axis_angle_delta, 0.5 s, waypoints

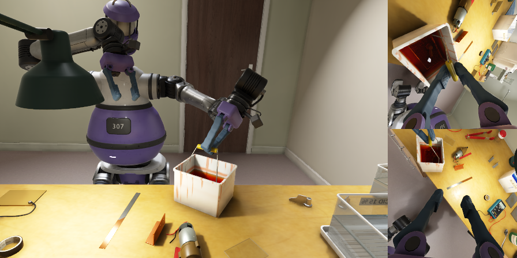R 557 143 275, 50 32 -80, 65 -76 10, 40. L 655 377 159, 34 -54 -77, 68 -42 60, 10. Camera 1204 307 386, -95 5 -31, 4 100 4

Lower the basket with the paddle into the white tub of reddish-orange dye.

right position: 0.0 0.0 0.0
left position: 0.0 0.0 -0.2; rotation: 0.05 -0.07 1.00 0.2; gripper: 3.6
